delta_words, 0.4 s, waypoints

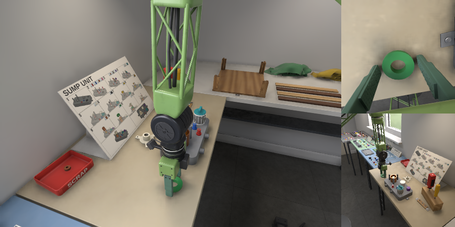R 1 534 423, 0 100 0, 33 0 94, 71. Camera 546, -1 53 85, 100 2 0

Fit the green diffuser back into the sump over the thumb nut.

R right 0 tipaway 0 close 23
